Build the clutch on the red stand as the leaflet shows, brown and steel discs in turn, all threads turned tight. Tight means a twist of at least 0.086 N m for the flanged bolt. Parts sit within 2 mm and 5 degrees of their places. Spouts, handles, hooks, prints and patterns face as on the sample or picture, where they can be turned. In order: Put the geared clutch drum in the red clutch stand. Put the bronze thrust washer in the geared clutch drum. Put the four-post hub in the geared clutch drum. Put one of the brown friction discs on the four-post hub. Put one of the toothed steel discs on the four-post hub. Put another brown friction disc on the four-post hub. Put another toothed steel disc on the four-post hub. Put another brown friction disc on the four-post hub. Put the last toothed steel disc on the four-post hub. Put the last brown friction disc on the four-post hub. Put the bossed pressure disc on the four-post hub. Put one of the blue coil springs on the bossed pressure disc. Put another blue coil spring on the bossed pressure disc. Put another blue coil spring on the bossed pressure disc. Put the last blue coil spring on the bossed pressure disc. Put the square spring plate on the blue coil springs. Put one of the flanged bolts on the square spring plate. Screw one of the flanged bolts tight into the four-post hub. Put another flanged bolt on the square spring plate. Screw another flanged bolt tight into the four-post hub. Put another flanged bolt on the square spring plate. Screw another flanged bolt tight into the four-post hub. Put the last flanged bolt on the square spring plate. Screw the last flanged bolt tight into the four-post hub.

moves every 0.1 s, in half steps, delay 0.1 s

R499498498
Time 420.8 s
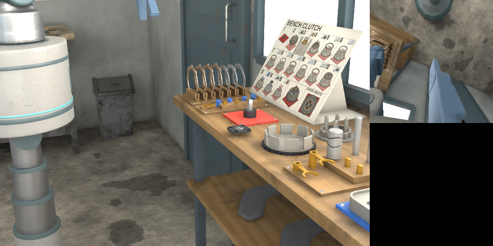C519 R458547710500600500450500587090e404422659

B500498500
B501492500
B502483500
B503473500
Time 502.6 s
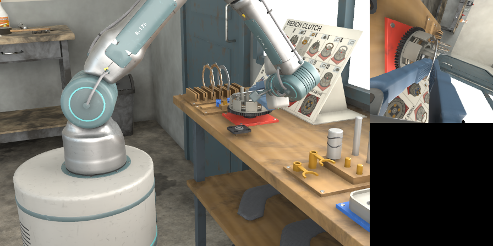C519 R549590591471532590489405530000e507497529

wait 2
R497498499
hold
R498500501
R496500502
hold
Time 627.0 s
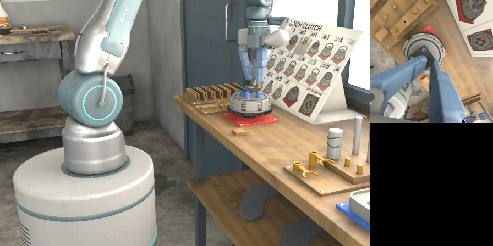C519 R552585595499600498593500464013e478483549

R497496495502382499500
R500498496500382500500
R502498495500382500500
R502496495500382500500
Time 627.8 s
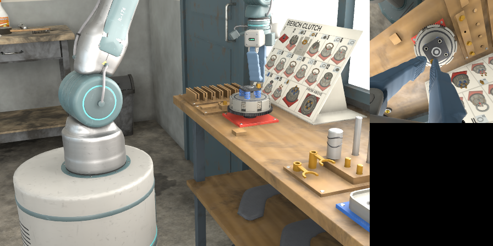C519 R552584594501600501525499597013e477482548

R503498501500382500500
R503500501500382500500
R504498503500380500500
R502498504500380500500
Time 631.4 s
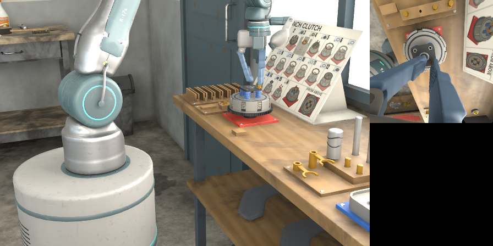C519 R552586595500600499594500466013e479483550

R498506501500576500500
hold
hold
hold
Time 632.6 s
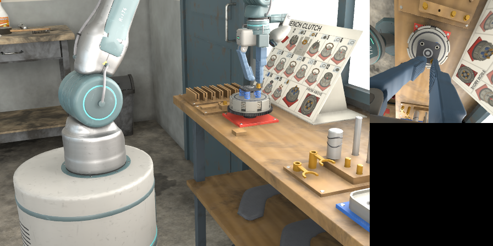C519 R551585594500600499589500546013e477482548

R503496496500382500500
R504498498499382498500
R504498498500382500500
R504498498500382500500
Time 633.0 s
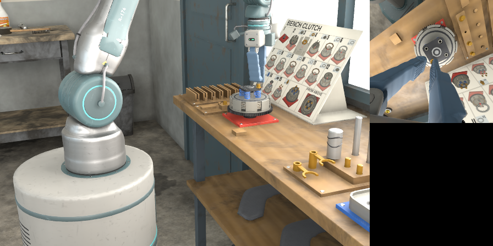C519 R552585594501600500525499597013e477482548

R504498500500382500500
R503498501500382500500
R501498502500382500500
R501498502500380500500
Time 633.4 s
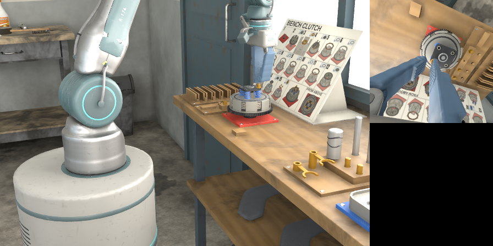C519 R553584594501600501444499583013e478482548

R502498504500380500500
R502498504500382500500
R497498504501382502500
R495498503501382502500
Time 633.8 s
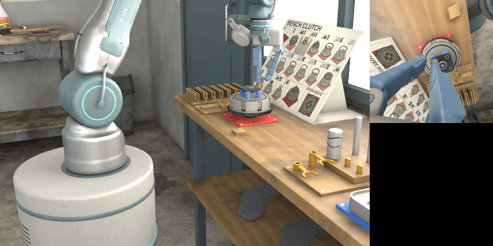C519 R554585595499600502401499513013e479483549

R496498502500382500500
R496498502500384500500
R495504503500384500500
R495510503502398499500
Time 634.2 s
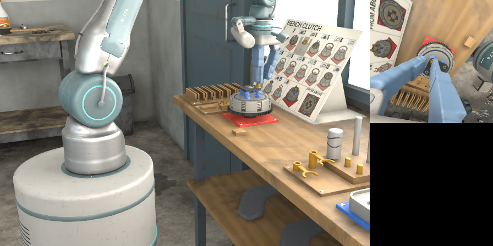C519 R553585596497600501424499435013e480484549

R497512499500474500500
R500508496500560500500
R502508495500608500500
R502508495500620500500
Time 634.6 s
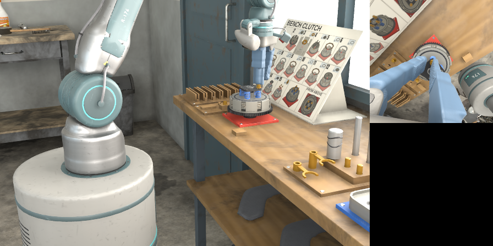C519 R553586596498600501425499434013e480484549

R500508496500622500500
R499508494500622500500
R497508495500620500500
R497508495500620500500
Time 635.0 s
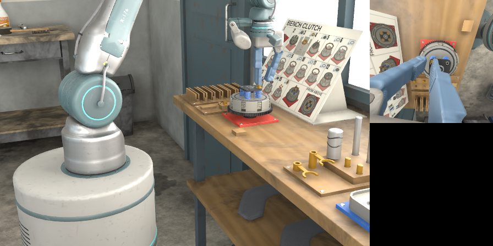C519 R554586595499600502401499512013e480483549

R496508495500622500500
R495506494500622500500
R493506495500622500500
R492506497500620500500
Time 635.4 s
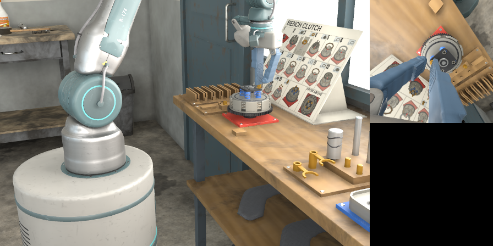C519 R554586594500600502443499582013e479483548

R492506497500620500500
R492506497498622501500
R492506497498622501500
R491506500500620500500
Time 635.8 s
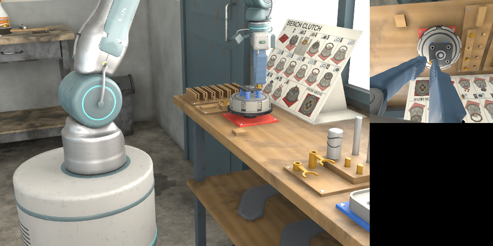C519 R553586594501600501524499597013e478482548

R491506500500620500500
R494506501501622502500
R494506501499622503500
R495506503498620501500
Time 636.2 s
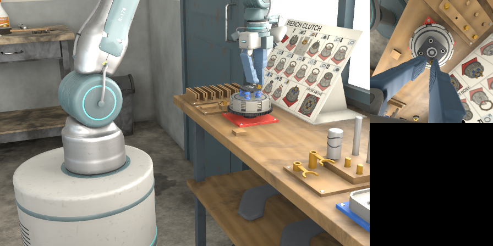C519 R552586594501600500588499547013e478482549

R496506502498620501500
R496506502498622501500
R499506503501622502500
R499506503500614500500
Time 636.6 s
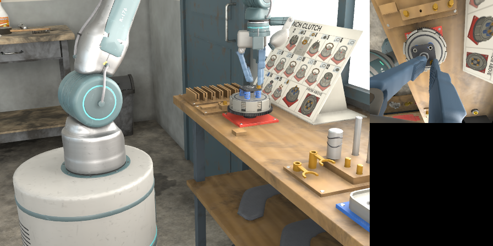C519 R552586595500600499594500465013e479483550

R498506501500574500500
R497506499498530501500
R497506499
hold
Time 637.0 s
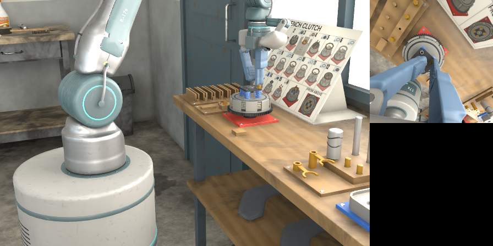C519 R552586595499600498571500430013e479483550

hold
R496496497501456502500
R496488495501408502500
R495488494502384499500
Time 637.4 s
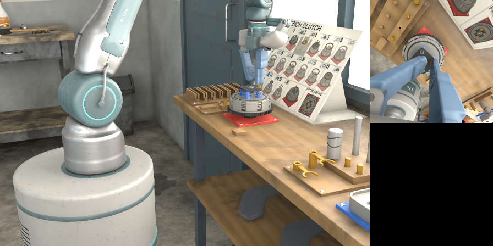C519 R552586595499600498584500445013e479483550

R495492494502382499500
R497496493500382500500
R499498494500382500500
R500498496502382499500
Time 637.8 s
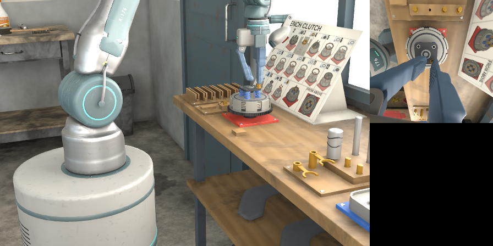C519 R551585594500600499597500526013e477482548

R502496495502382499500
R503496496500382500500
R503498496499382498500
R504500498500382500500
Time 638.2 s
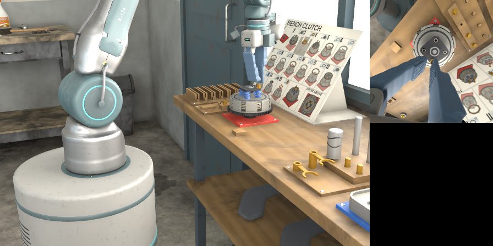C519 R552584594501600500545499589013e477482548

R504498498500382500500
R504498500500382500500
R503498501500380500500
R503498501500380500500
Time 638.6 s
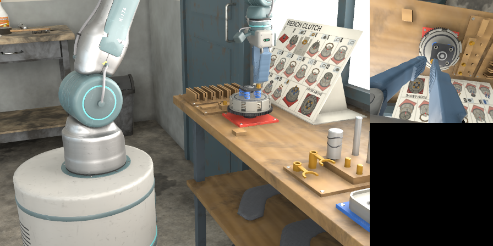C519 R553585594501600501463499593013e478482548

R502498504500382500500
R502498504500382500500
R499498503500382500500
R496498502500382500500
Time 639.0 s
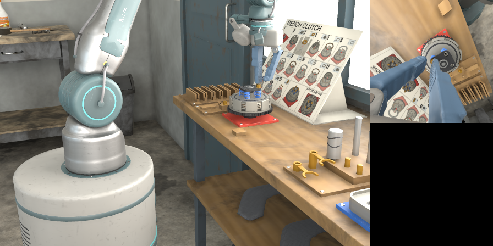C519 R554585595500600502406499534013e479483548

R496498502501382502500
R495498504501382502500
R497500504500382500500
R495504503502382499500
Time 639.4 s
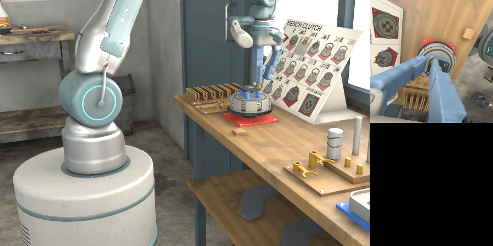C519 R554585595497600501412498452013e480484549

R494510501502398499500
R497510499500476500500
R501508497500562500500
R503508496500610500500
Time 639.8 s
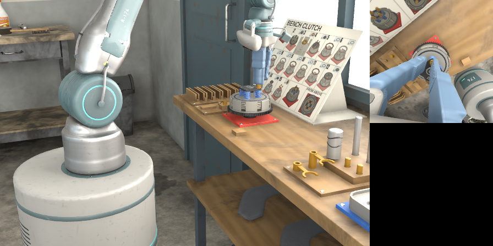C519 R553586596498600501439499420013e480484550

R500508496500620500500
R500508496498620501500
R500508496498620501500
R497508495500620500500
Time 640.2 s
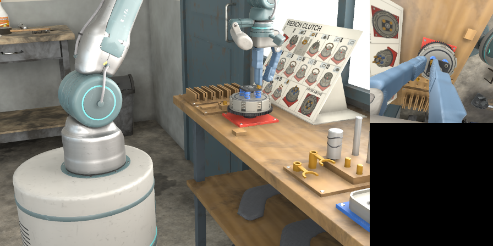C519 R554586595498600502400499491013e480484549

R497508495501622497500
R496506495500622500500
R496506495500622500500
R494506496500620500500
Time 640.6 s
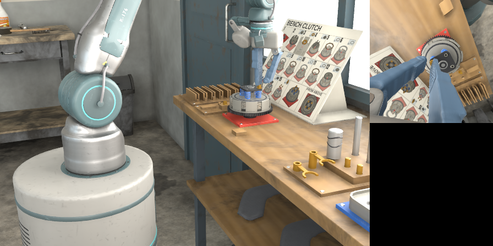C519 R554586594500600502427498568013e479483548

R493506495500620500500
R491506495500622500500
R492506497500622500500
R490506498500620500500
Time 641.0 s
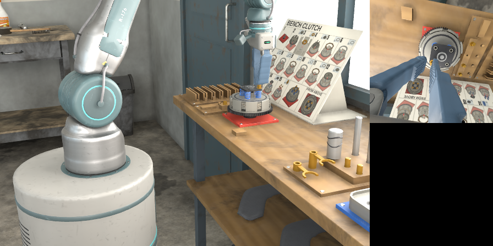C519 R553586594501600501503499600013e478482548

R493506499498620501500
R493506499498622501500
R494506501498622501500
R494506501500620500500
